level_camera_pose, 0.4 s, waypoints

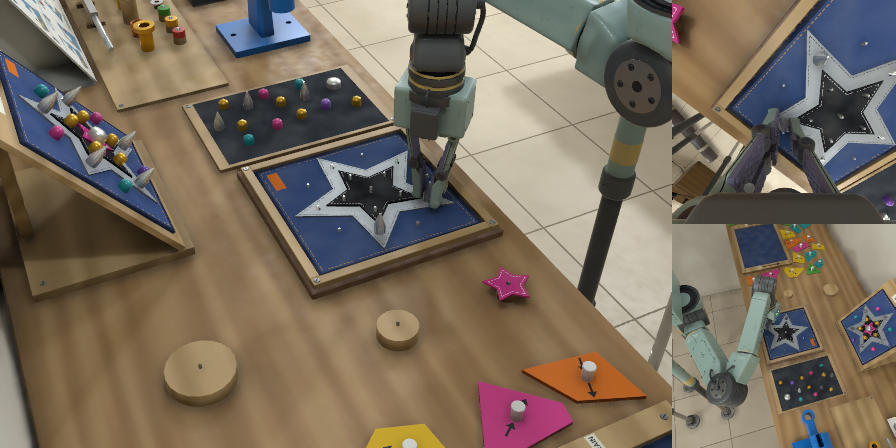R 106 647 827, 0 100 0, -94 0 35, 12. Base. Camera 681, -1 65 76, 100 2 0
R526662457500600500406500535012 B500500500

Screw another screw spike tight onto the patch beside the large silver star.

R526662457500600500465500594007
